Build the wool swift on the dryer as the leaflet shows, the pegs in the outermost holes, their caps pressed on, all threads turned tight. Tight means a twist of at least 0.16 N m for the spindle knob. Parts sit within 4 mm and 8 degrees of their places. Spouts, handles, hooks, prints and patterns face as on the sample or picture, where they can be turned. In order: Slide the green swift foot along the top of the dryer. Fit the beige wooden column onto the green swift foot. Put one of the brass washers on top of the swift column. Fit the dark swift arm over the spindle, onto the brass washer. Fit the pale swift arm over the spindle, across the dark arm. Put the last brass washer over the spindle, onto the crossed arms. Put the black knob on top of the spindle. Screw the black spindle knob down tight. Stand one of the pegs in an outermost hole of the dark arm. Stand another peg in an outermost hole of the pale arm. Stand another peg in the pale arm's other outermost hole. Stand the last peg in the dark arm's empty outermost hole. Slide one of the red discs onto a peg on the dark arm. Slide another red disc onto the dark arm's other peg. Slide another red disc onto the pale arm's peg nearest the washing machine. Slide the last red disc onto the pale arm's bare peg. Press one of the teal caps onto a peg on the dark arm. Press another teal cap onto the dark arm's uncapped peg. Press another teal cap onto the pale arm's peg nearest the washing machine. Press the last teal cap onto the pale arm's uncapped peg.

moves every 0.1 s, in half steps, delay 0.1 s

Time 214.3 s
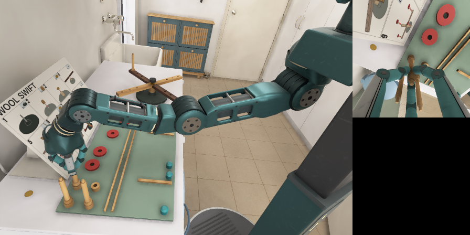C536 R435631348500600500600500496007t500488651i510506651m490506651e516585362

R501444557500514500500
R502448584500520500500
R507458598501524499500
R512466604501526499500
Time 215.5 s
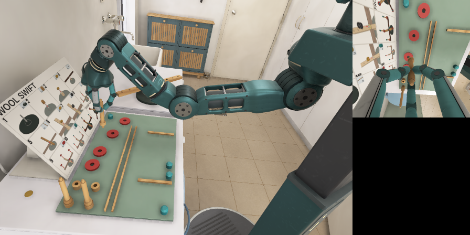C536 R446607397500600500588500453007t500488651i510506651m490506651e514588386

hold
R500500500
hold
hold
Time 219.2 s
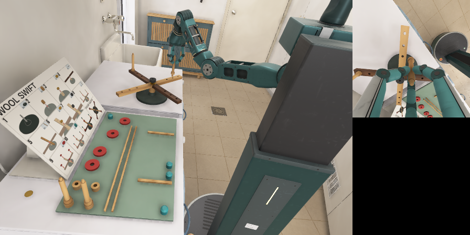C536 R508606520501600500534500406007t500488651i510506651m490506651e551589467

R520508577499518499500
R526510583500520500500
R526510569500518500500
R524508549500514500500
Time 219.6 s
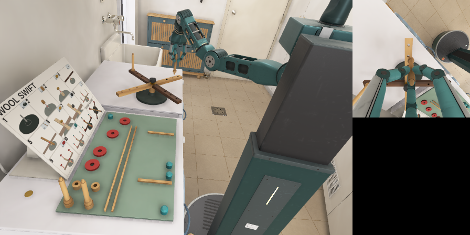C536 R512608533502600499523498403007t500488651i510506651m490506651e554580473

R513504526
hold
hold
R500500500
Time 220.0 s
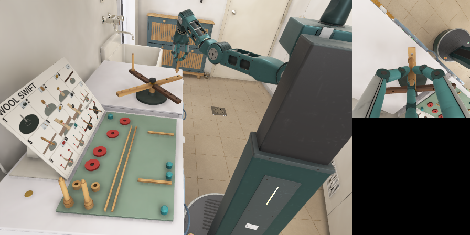C536 R515609539502600498517498401007t500488651i510506651m490506651e556574475

R503500500
R513504502
R518508502501500499500
R516510502
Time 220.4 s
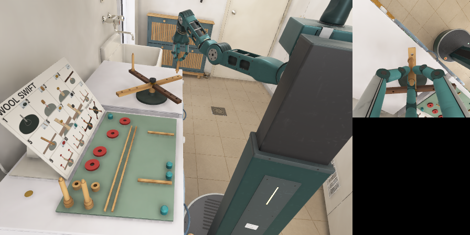C536 R515609540502600499517498401007t500488651i510506651m490506651e557575476

R506510500
R501514499
R499520499
R500522500
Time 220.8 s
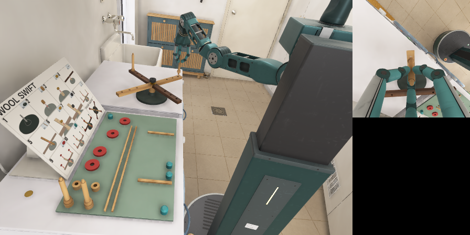C536 R517611540502600499517499401007t500488651i510506651m490506651e557579476

R500524500
R501524501
R501526501m535479467
R506528503
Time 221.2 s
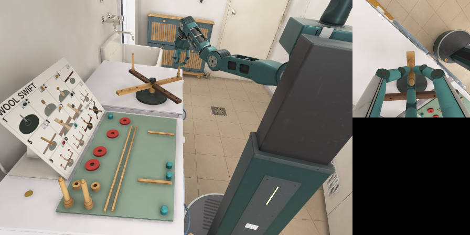C536 R517616540502600499517499401007t500488651i510506651m490506651e558583475

R508532506
R505534506
R503534503
R501528501
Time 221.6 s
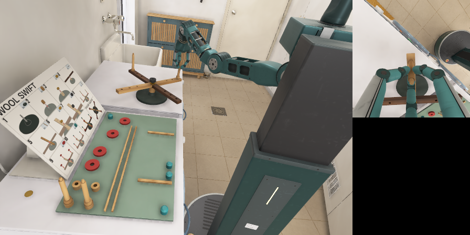C536 R518621541502600500517500401006t500488651i510506651m490506651e559585475

hold
R503508500m534480469
R501496501
R500496503
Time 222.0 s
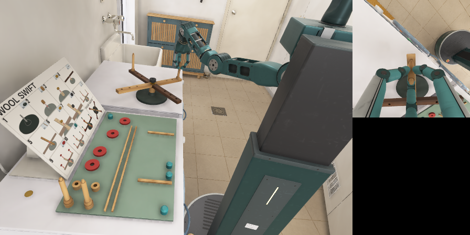C536 R518621540501600500517500401006t500488651i510506651m490506650e559586475

R501498501500500500500
hold
hold
R494490500
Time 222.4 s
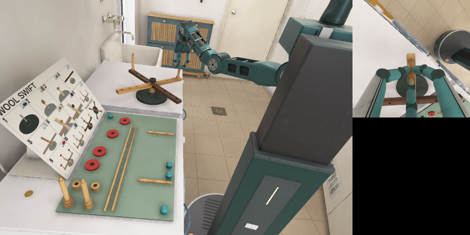C536 R518621541502600499517499401006t500488651i510506651m490506650e559586475

R489480500t500523485i471482476m528484478
R489478500t500508496i489493494m510494494
Rt500499500i500500501m500500501
R500496500t500499500i501501500m499500500
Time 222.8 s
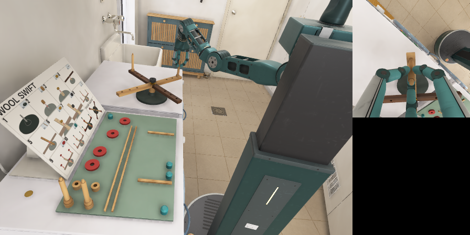C536 R517618541502600499517499401007t500488651i511506651m490506651e558583475

Rt500499499i501501499m499500499
Rt500499499i501501499m499501499
Rt500496500i504503500m496502500
Rt500494501i505503500m495503500
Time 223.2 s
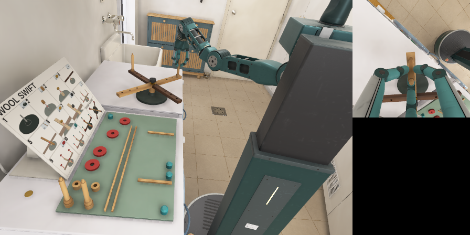C536 R517617541502600499517499401013t500485651i513507652m487507651e558582475

Ri504503501m495503501
Rt500497501
R500496500
R500468500
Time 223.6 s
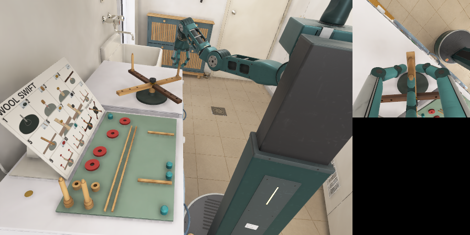C536 R517617541502600500517499401024t500480652i517510652m482510652e558582475

R496442496
R474438478504496502500
R448458453507492504500
R430484431511488506500
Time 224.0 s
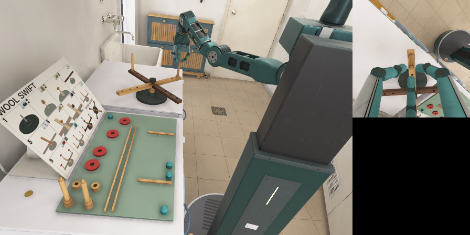C536 R515608539501600500518500402025t500479652i518510653m482510652e556577475

R426504418512486507500
R431518409512486510500
R439524409511488512500
R459532424508490509500
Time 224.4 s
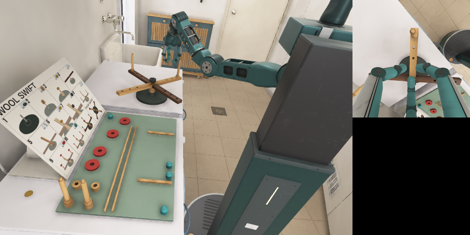C536 R500607524495599509527510404025t500479652i518510653m482510652e549588465

R475536444505492506500
R488526470
hold
hold
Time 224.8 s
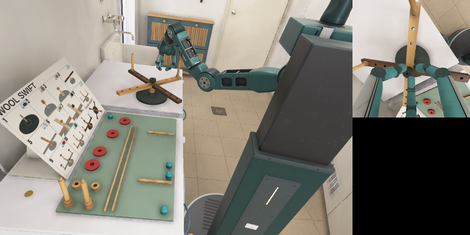C536 R494614512490599513531516406025t500479652i518510653m482510652e547600456

hold
hold
hold
B498500504
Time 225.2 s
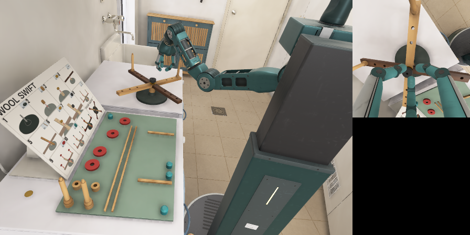C536 R494614512490599513531516406025t500479652i518510653m482510652e547600456

B492500517
B483499535
R496498493 B474499553
B467498564
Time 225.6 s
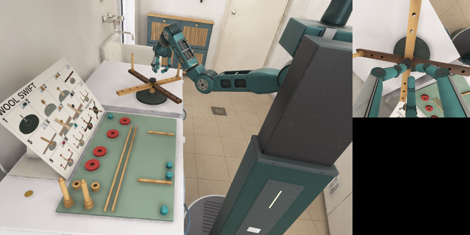C536 R486614501489599512537515408025t500479652i518510653m482510652e544600451

R496498490 B464498570
R499498496 B464498571
B468498565
B473498555
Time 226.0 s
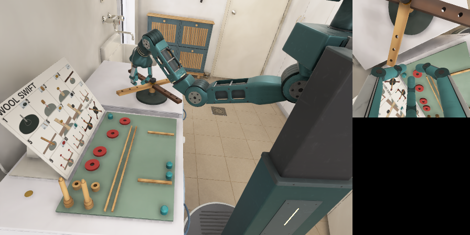C536 R465614460487599510554516417025t500479652i518510653m482510652e532599424

R503500506 B481499539
B490499519
R503502509 B497500509
R504502510 B500500513
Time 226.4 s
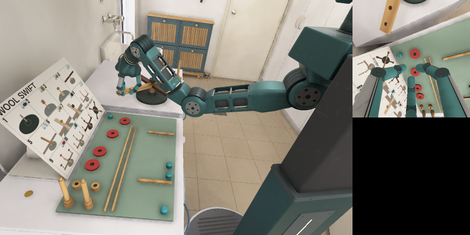C536 R458614438486599509562516423025t500479652i518510653m482510652e528599406

B501500528
R499500496 B501500543
B500500556
R497498494 B499500566
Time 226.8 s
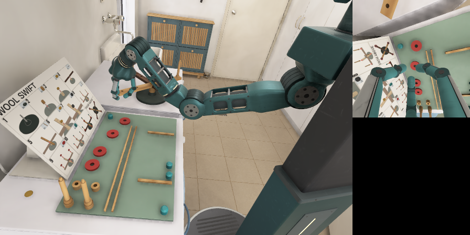C536 R452614427485599507568515428025t500479652i518510653m482510652e525600401

R500498497 B500500573
B500500578
R500500500 B500500579
B500500579
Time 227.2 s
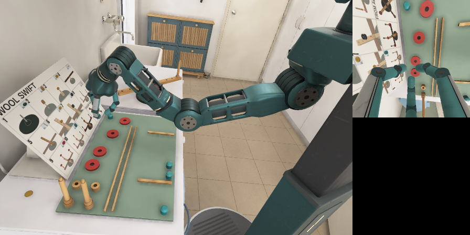C536 R443614393484599504582515444025t500479652i518510653m482510652e519599384

B500500576
B500500569
B500500561
B500500550
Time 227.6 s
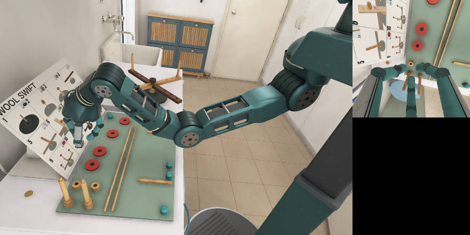C536 R440614358484599501591516462025t500479652i518510653m482510652e517599365

R500500503 B500500537
R500500503 B500500523
R501500504
R500500506
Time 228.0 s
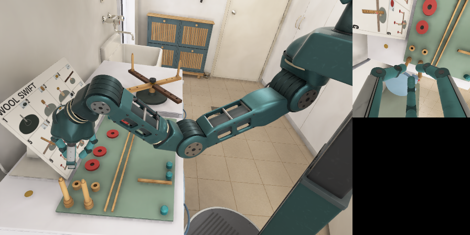C536 R442614342483599499595516471025t500479652i518510653m482510652e518599355

hold
hold
hold
R503500494
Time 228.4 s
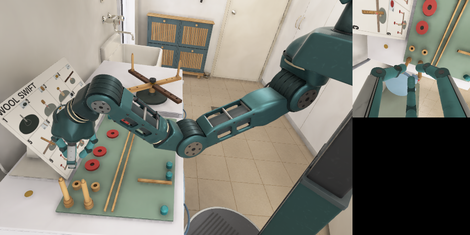C536 R442614343484599499595516471025t500479652i518510653m482510652e518599355

R516506479498496504500
R531512460498494507500
R540514452497492508500
R538510456497494506500
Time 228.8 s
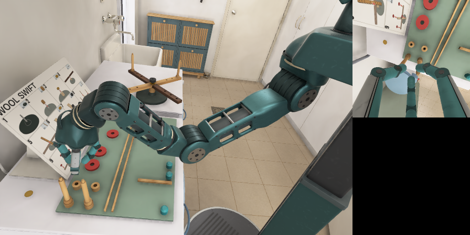C536 R446615337480598498595518474025t500479652i518510653m482510652e520603353

R525506474497496503500
hold
hold
hold
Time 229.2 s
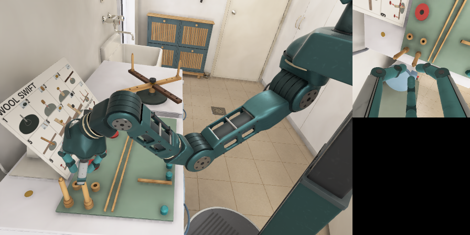C536 R450616333478597496595520476025t500479652i518510653m482510652e524608350

R500500500
R501504499
R500522500
R499544499
